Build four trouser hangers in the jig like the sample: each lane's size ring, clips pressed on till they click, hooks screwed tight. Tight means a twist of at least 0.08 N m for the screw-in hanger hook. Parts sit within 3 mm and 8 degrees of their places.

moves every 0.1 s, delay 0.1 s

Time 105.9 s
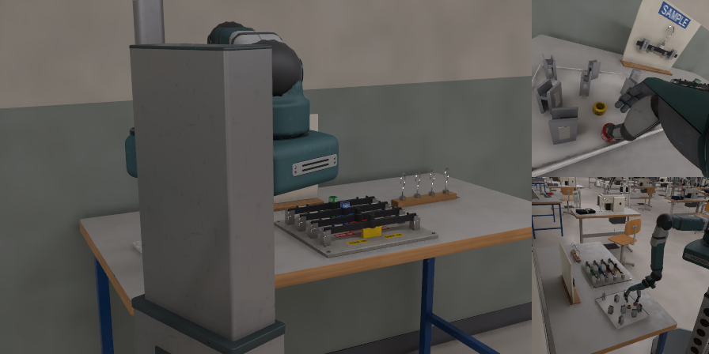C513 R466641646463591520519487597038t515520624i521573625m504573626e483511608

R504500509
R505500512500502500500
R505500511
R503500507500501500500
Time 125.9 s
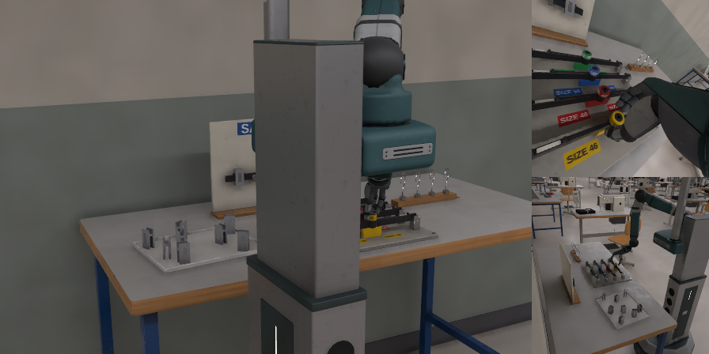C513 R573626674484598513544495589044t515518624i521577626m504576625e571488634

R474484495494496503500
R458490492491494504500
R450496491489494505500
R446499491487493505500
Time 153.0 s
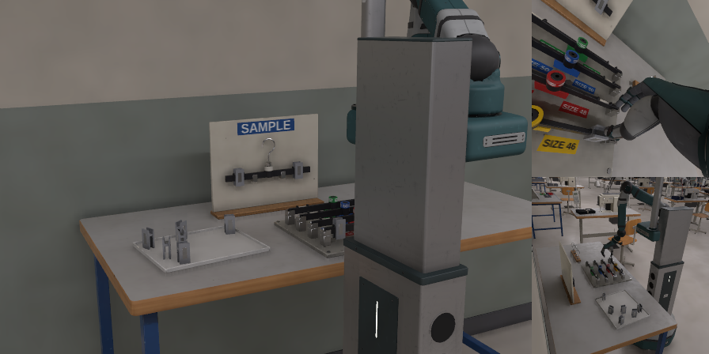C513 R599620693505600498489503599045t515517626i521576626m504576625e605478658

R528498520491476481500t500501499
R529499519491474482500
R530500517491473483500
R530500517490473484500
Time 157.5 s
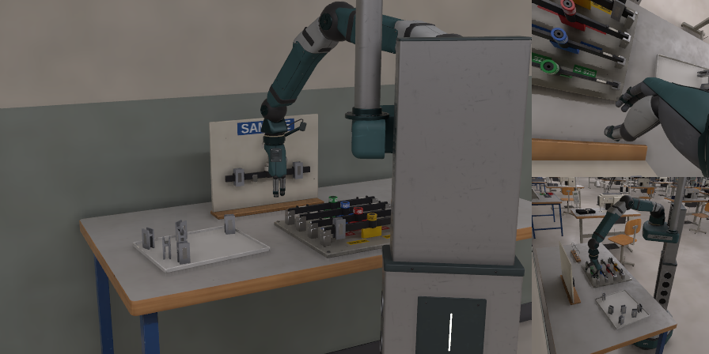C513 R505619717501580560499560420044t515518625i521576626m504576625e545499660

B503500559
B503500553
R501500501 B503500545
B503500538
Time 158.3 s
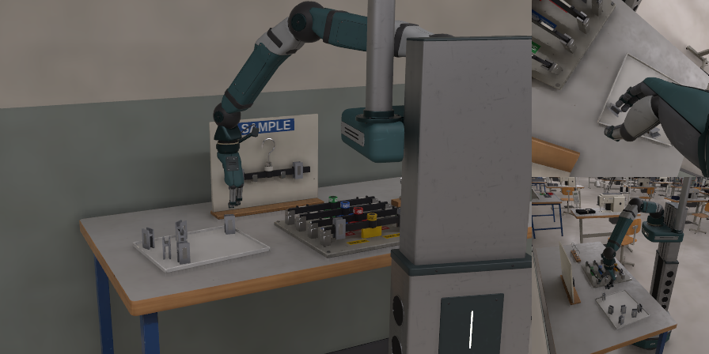C513 R477619693487580559518560422044t515518625i521576626m504576625e528499647

hold
hold
hold
hold
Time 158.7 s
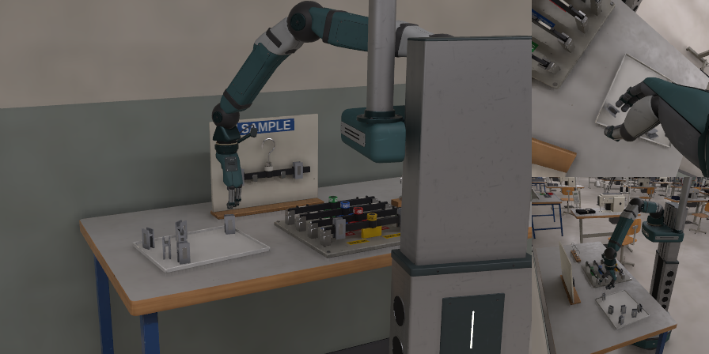C513 R477619693487580559518560422044t515518625i521576626m504576625e528499647

hold
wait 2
R498514498
R495528497
R496533498
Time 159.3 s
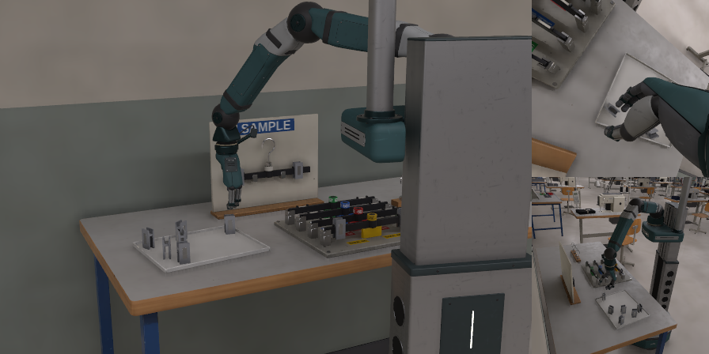C513 R476623692487580558518560422044t515518625i521576626m504576625e527504647

R498531499
R500524500
R500518500
R500510500
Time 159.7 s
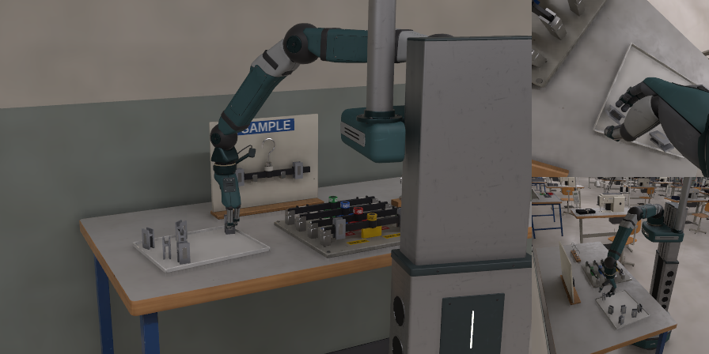C513 R475635692487580559518560422044t515518625i521576626m504576625e526514648

hold
hold
Rt500506500i500494500m500496501
hold
Ri500494500m500495500
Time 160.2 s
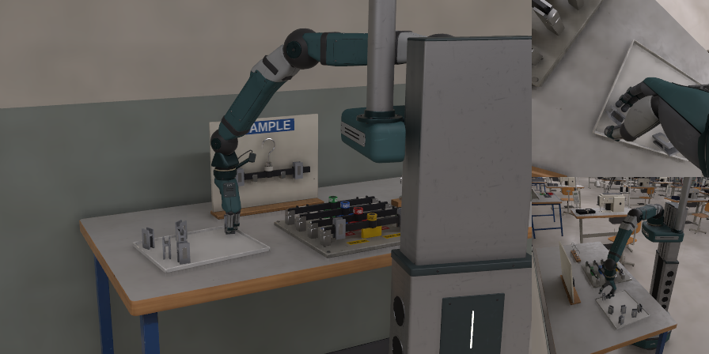C513 R475636692487580559518560422038t515520625i521573626m504574626e526515648

Rt500505500i500494500m500494500
Rt500505500i500494500m500494500
Rt500505500i500494500m500494500
Rt500506500i500494500m500494500
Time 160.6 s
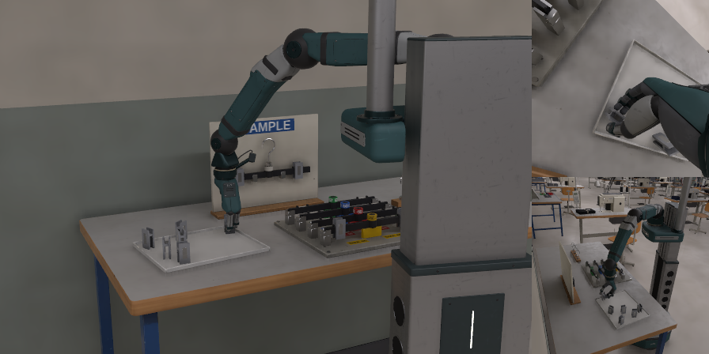C513 R475636692487580559518560422025t515526625i521566626m504567626e526515648

Rt500505500i500494500m500494500
Rt500500499i500498499m500494499
Rt500505499i500496499m500498499
Rt501514496i500492497m500498498
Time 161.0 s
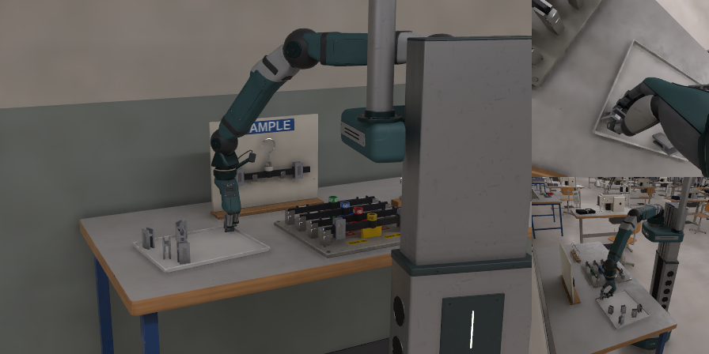C513 R475636692487580559518560422018t515528625i521562626m504561626e526515648

Rt501521494i499488496m500496498
R500498500t502520493i499487495m500494497
R500491500i499486495m501493497
R500483500t502519494
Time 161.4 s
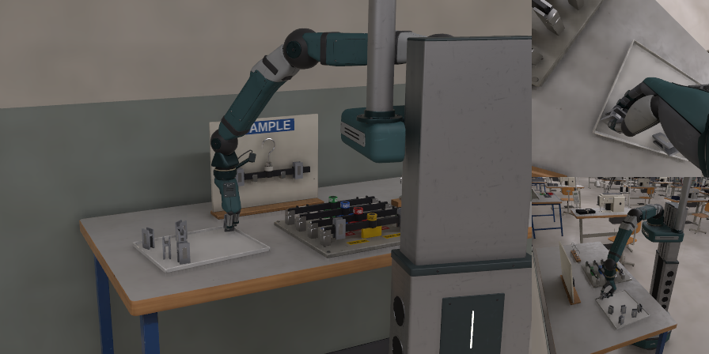C513 R475636692487580559518560422015t515532624i521561625m504562625e526514648

R501473500
R502467500500502500500
R507471503501513502500
R514479505502525504500
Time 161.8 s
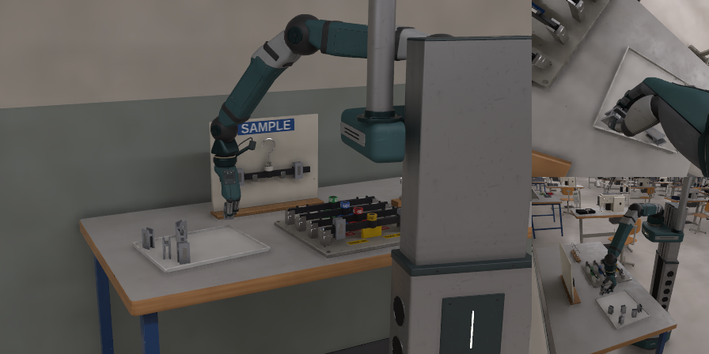C513 R476624692488580559515561422015t515532624i521561625m505562625e528502647

R518489507502533505500
R520496508502537506500
R522499509502539507500
R523499508501540508500
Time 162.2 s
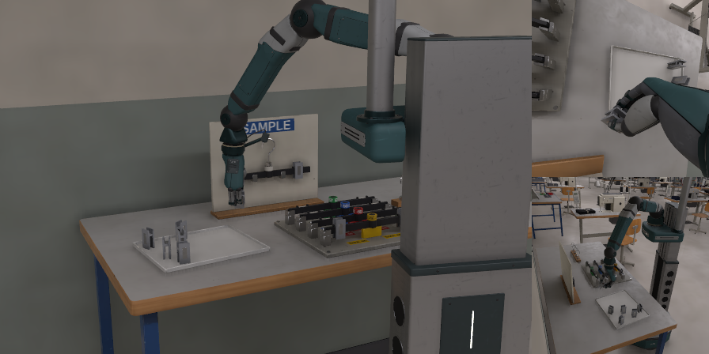C513 R485620695513578562470562428015t515532624i521561625m505562625e532495650

R524498506500540509500
R525499504500540509500
R527499501499539510500
R530499499499539511500
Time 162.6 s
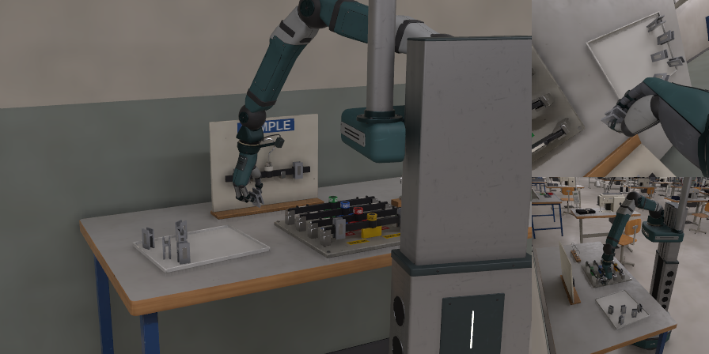C513 R497620697536581547427555460015t515532624i521561625m505562625e537488653

R533498496498540511500
R535498493497540512500
R536498491497539512500
R538498489497540513500
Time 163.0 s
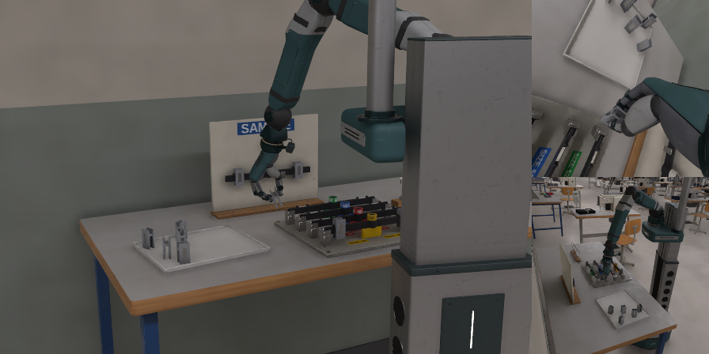C513 R511619693542589520409540510015t515532624i521561625m505562625e544481655

R540499487497540514500
R542499485497540514500
R544499484496540515500
R544499483496539515500
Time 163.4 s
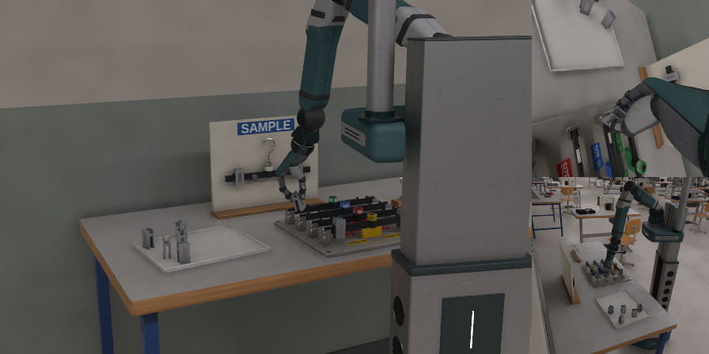C513 R528619686525597495424523561015t515532624i521561625m505562625e553475658

R539500484497535514500
R531500488498528512500
R518500494499515506500
R507500498499505501500
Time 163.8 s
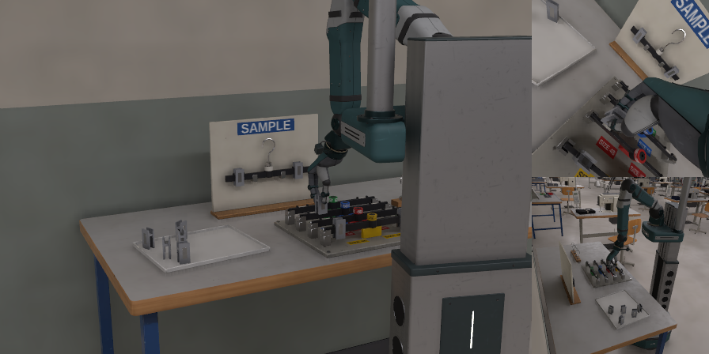C513 R541618679500599485457514589015t515532624i521561625m505562625e558475661

R502501500
hold
hold
hold
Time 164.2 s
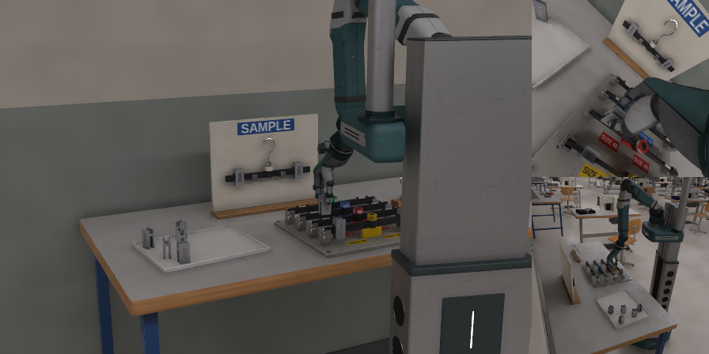C513 R542619679500599484458515590015t515532624i521561625m505562625e559475661

hold
R501501501501501501500
R502505501502502502500t503519494
R502512501
R500518501
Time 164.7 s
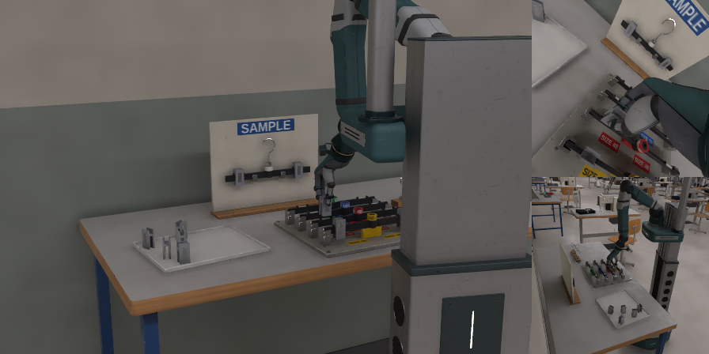C513 R543621679498599486460512591015t516532624i521561625m505562625e558478663

R500520500
R500519500
R501516500
R501511500
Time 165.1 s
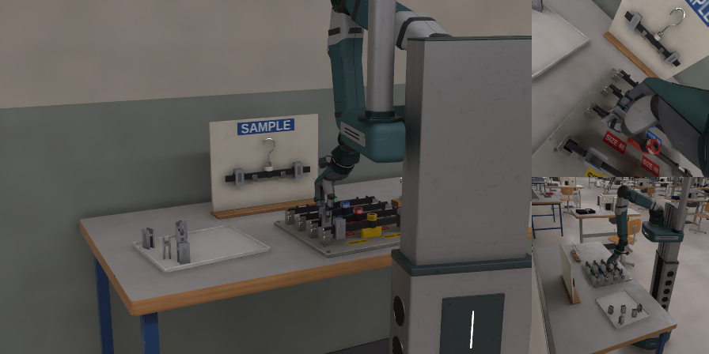C513 R543629679498599485460512591015t516532624i521561625m505562625e556486667

R502505501500501501500
R503502501
R502500501500501500500
hold
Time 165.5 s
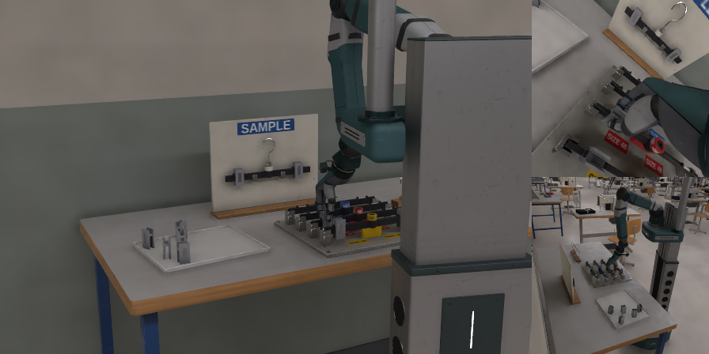C513 R543631679497599486461512591015t516532624i521561625m505562625e556488668

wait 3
Rt501510497i500493498m500497499
Rt499500500i500499500m500499500
Rt500498500i500502500m500502500
Rt500496500i500504500m500504500
Rt500491500i500512500m500511500
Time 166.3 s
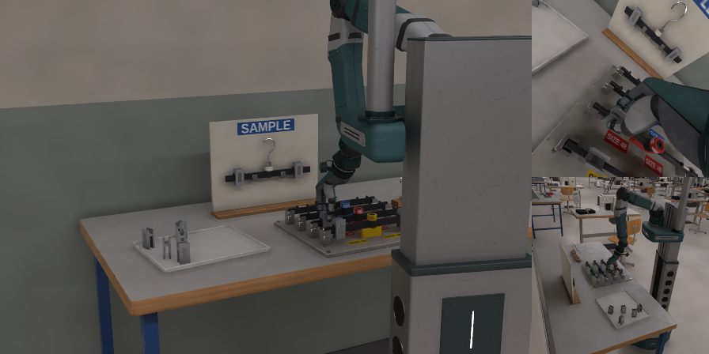C513 R543631679497599485461512591019t516529625i521563626m505563625e556488668

Rt499488500i500514500m500512500
Rt499491500i500509500
hold
hold
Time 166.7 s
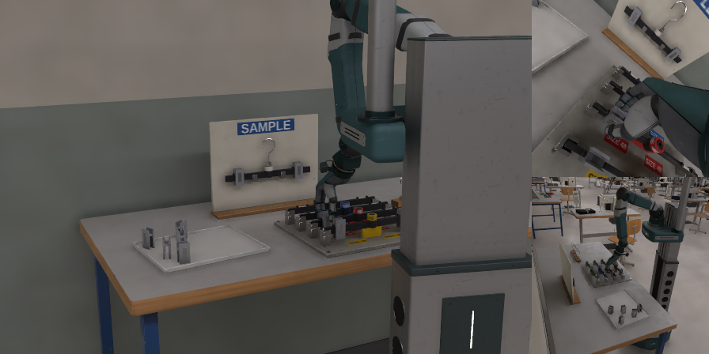C513 R543631679497599485461512591043t515518624i521576626m505576625e556488668

hold
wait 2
R500495500
R500486500
R499481502502498500500
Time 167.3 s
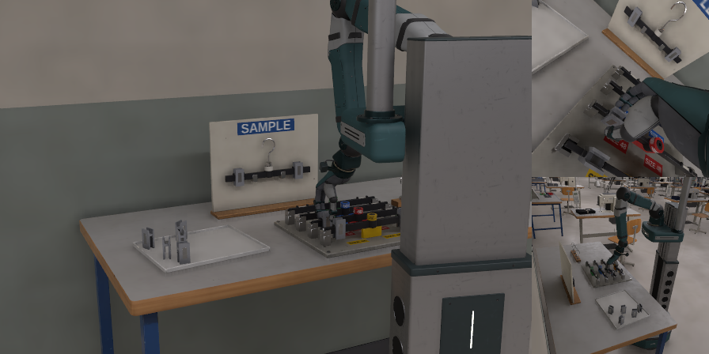C513 R543629680497599486461512591044t515517624i521576626m505576625e557485667

R496481505504495500500
R492486510507492499500
R490494513510489499500
R491502511509491499500
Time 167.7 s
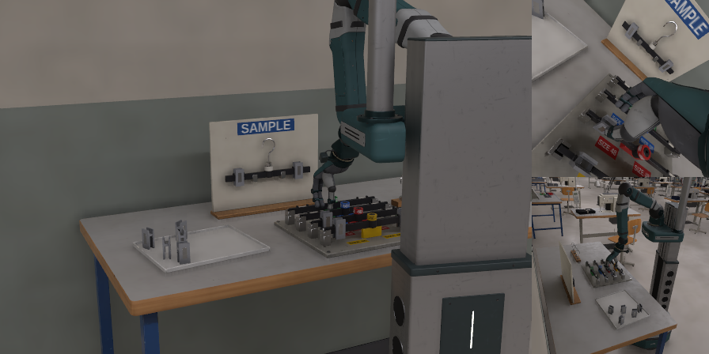C513 R541622683499600494453505588044t515517624i521576626m505576625e557481665

R496507505
R499509501501499500500
R500509500
R500509500
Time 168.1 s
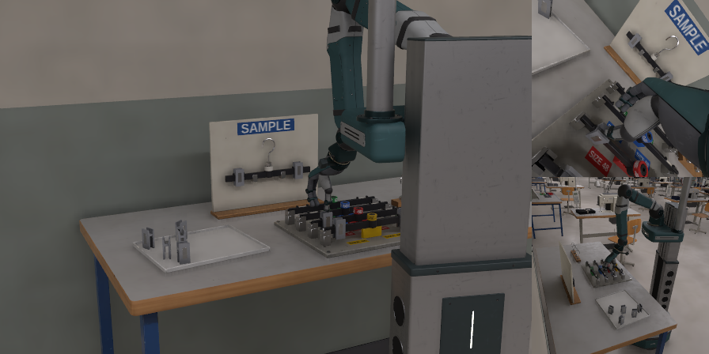C513 R539625685500600500448501585044t515517624i521576626m505576625e556485666

R500508500
R500509500
R500512500
R501512499
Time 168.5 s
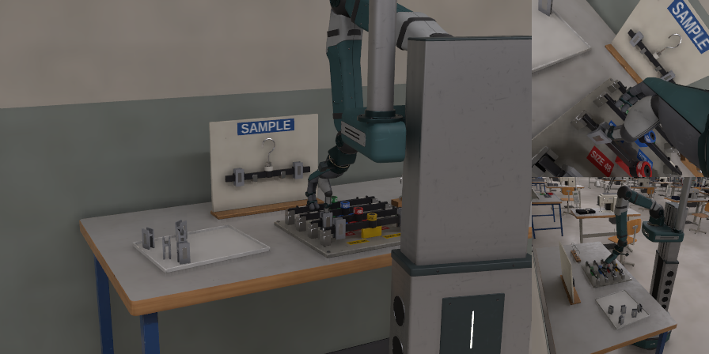C513 R539627686501600499448501585044t515517624i521576626m505576625e555486666

R501512499
hold
hold
R501504499
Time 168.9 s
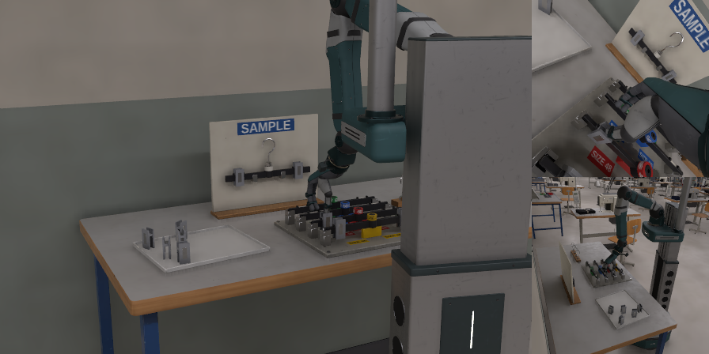C513 R539627685501600498448502585042t515519623i521576626m505576625e555486666

R500497499t501498502
R498486499502498500500
R494477495502493498500t500496501
R477483486503479491500t500499500
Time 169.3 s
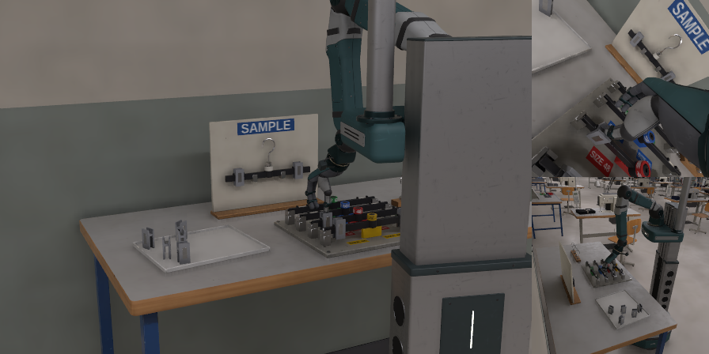C513 R539623685502600499446501584044t515517625i521576626m505576625e556480663

R459493477503464484500t500501499
R449500472504456480500
R448501469505453481500
R450501468505453482500
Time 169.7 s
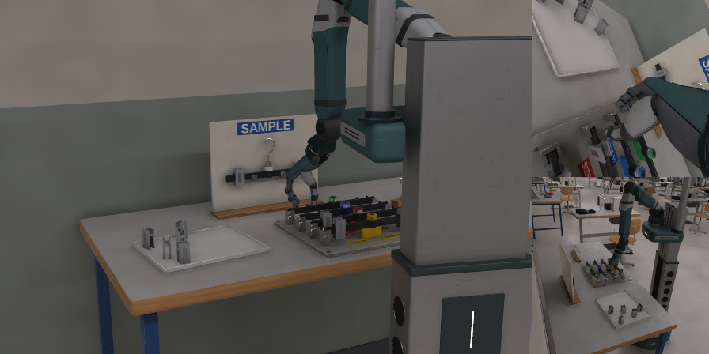C513 R522620676523597512412516544043t516518624i521576626m505576625e544477651

R450502467505454483500
R449503466505454484500
R450503466505454485500
R452502467505455486500
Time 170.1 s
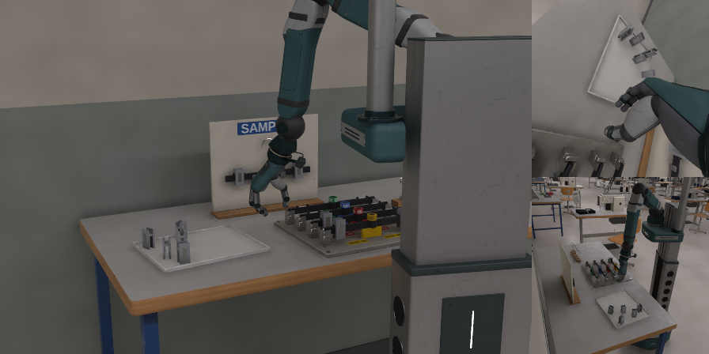C513 R501621665529587539410539481043t516518624i521576626m505576625e532479638

R453501467505455487500
R454502468504456487500
R454502468504457488500
R454502470503457489500
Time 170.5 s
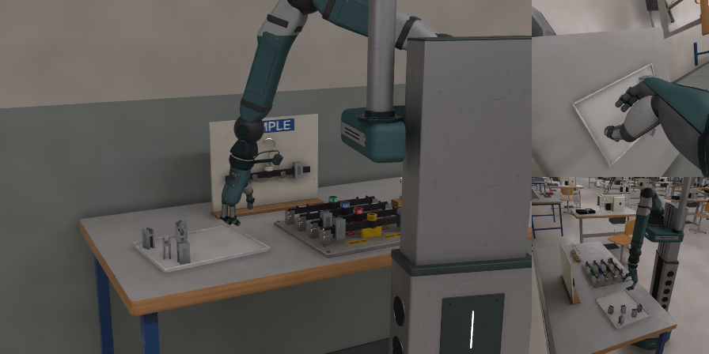C513 R480621652512580559450557434043t515518624i521576626m505576625e523486626

R455501471502458489500
R456501472501459490500
R457501474501460491500
R464501479500467493500
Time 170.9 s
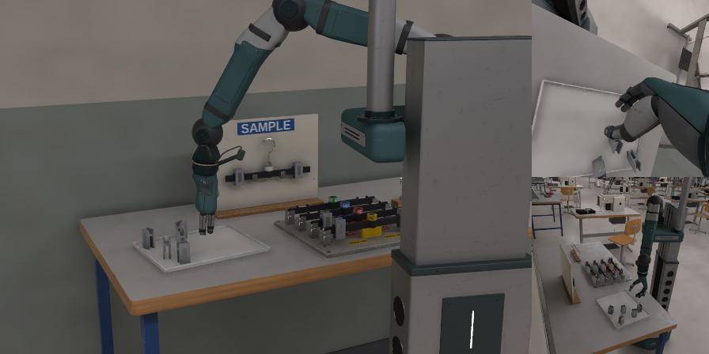C513 R460622640486578561507562422043t515518624i521576626m505576625e516497617

R473501484500476495500
R486501492500487497500
R496500498500496499500
hold
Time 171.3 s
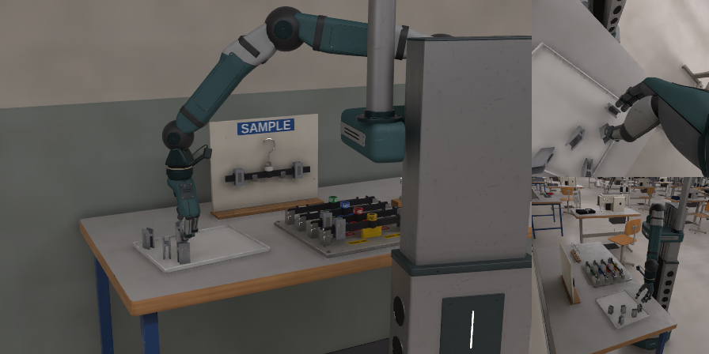C513 R449622635474580554535560428043t515518624i521576626m505576625e514503614

hold
hold
R499511498500499500500
R499522497500498500500
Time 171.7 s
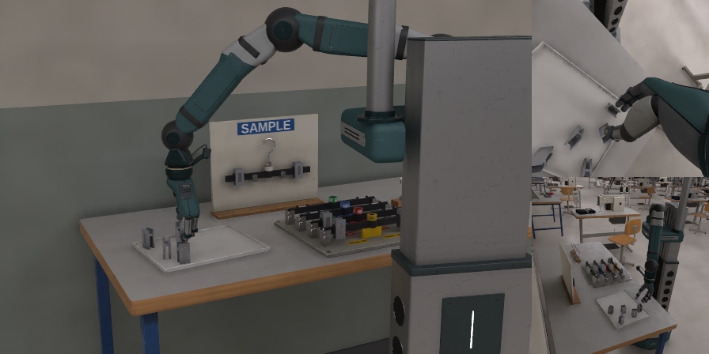C513 R449624634474580554535560428043t515518624i521576626m505576625e514505614

R500526498
R500524499
R500520500
R500514500
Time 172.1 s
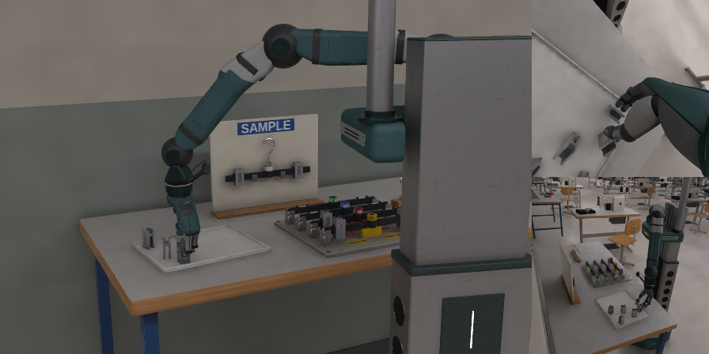C513 R449634634473580554536560429043t515518624i521576626m505576625e512514614

R500507500
hold
hold
R501500500
hold
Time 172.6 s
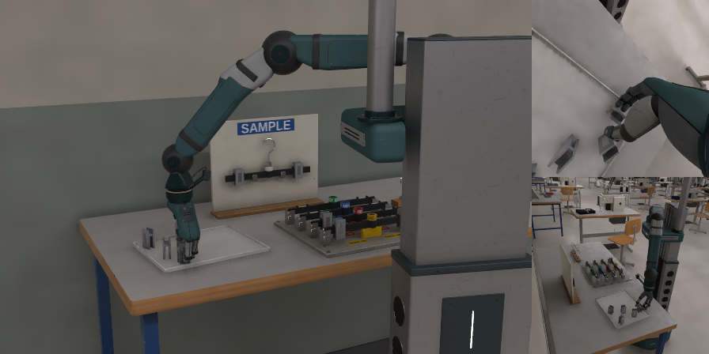C513 R449636634473580554536560429043t515518624i521576626m505576625e512516614

hold
Rt500505500i500493499m499495500
hold
Ri500494500m500495500
Rt500504500i500496500m500495500
Rt500504500i500496500m500495500
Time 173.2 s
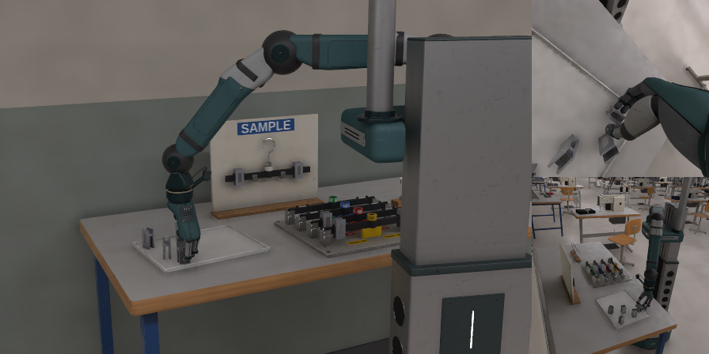C513 R449636634473580554536560429033t516522624i521569625m504571625e512516614

Rt499504500i500495500m500495500
Rt499504500i500495500m500495500
Rt500505500i500495500m500495500
Rt500505500i500495500m500495500
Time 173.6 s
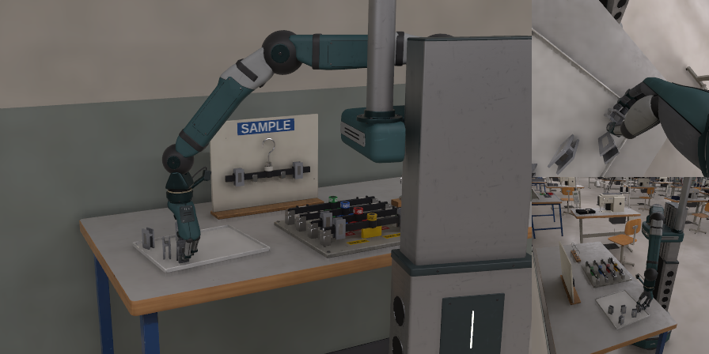C513 R449636634473580554536560429022t515527625i521563625m504564625e512516614

Rt500499500i500497500m500495500
Rt500504499i500497499m500499499
Rt501513496i499493497m500498498
Rt502521494i499490496m500496497
